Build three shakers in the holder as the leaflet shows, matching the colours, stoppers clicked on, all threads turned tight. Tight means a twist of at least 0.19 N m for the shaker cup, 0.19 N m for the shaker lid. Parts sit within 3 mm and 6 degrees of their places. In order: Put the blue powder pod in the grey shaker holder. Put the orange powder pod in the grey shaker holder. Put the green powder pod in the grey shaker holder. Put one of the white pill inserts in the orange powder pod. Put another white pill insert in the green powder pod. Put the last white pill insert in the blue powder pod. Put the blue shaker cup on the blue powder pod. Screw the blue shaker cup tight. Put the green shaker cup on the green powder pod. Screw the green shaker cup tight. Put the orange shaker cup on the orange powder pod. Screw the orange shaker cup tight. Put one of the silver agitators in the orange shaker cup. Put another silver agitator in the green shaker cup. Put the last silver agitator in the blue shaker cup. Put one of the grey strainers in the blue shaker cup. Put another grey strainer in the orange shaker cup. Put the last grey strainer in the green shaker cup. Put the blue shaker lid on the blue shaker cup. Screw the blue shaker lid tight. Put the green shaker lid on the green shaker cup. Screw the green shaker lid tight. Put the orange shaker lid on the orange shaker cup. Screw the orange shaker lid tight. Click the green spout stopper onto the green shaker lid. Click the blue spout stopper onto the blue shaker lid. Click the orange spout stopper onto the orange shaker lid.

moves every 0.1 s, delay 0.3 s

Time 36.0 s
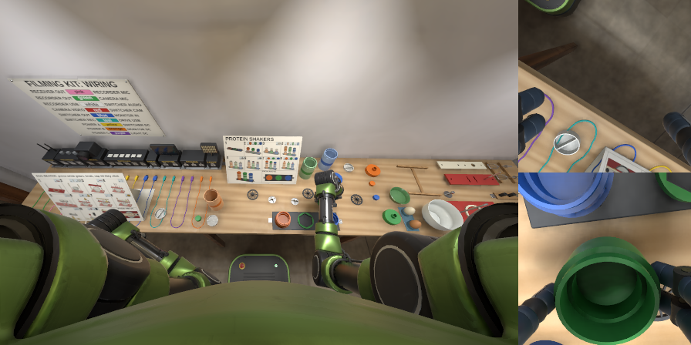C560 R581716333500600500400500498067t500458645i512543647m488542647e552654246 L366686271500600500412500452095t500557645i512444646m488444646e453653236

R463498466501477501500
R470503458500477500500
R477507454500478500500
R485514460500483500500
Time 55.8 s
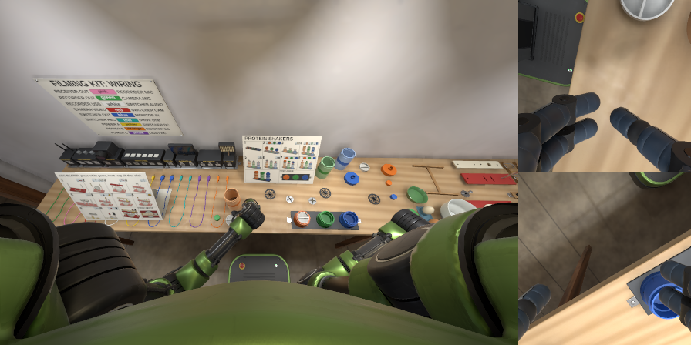C560 R626687272500600500412500548088t500447645i512552647m488552647e540653237 L479712309501600496490504599009t500513646i512488647m488487646e428651228

L483500502
L493500501
hold
hold
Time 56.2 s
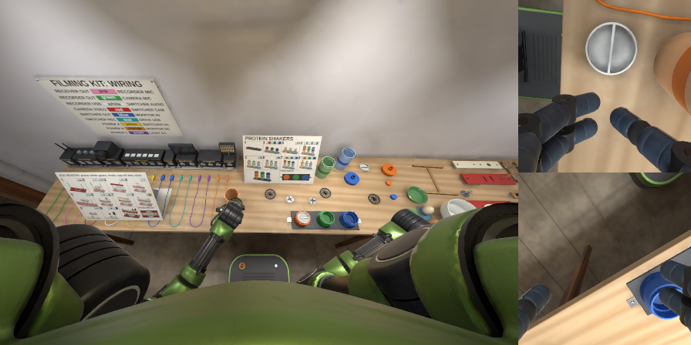C560 R626687272500600500412500548088t500447645i512552647m488552647e540653237 L468712311501600500499500600009t500513646i512488647m488487646e427649218

hold
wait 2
L501500499
hold
L501500500500501500500
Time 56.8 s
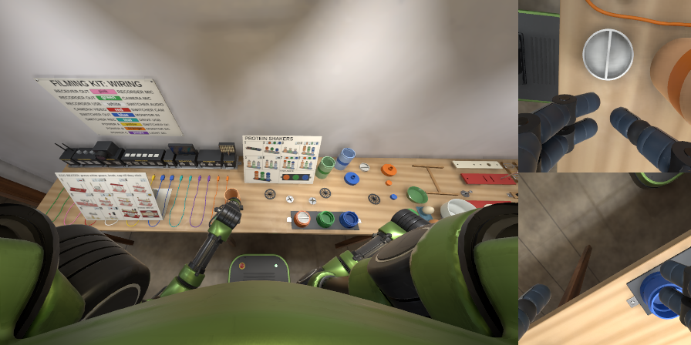C560 R626687272500600500412500548088t500447645i512552647m488552647e540653237 L468712311500600500499500600009t500513646i512488647m488487646e427649218

hold
hold
hold
hold
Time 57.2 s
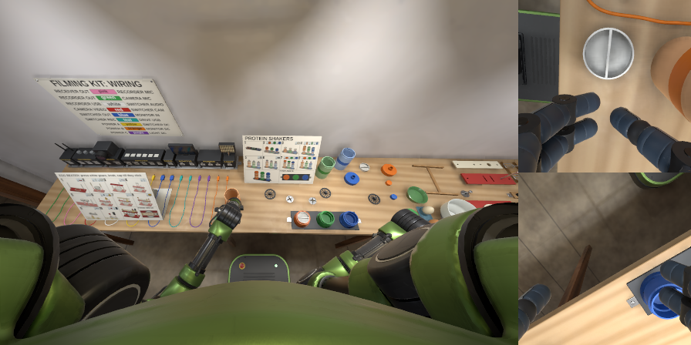C560 R626687272500600500412500548088t500447645i512552647m488552647e540653237 L468713311500600500499500600009t500513646i512488647m488487646e427649218

L496489499499498500500
L490480499498496500500
L477483499495491500500
L468497499492487500500
L471522500493488500500
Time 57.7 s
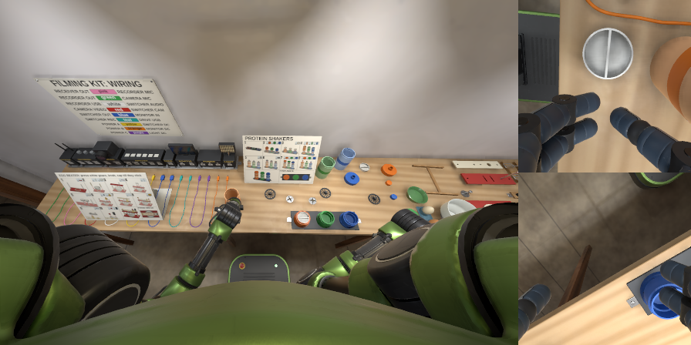C560 R626687272500600500412500548088t500447645i512552647m488552647e540653237 L468710311500600499498501600009t500513646i512488647m488487646e427649218

L480542500495492500500
L490551499
L496548499
L499541499
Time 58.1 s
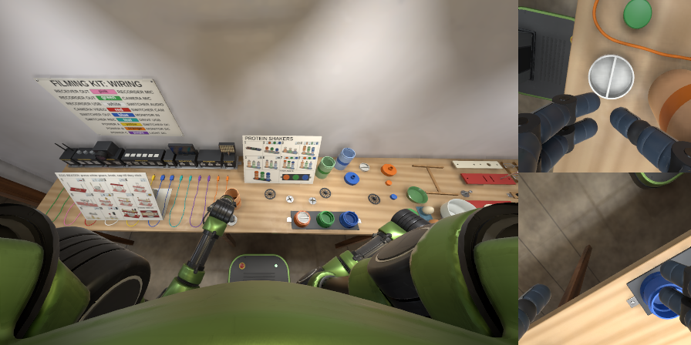C560 R626687272500600500412500548088t500447645i512552647m488552647e540653237 L459714311501600492487508599009t500513646i512488647m488487646e431649217

L500534499
L500524499
L500514499
hold
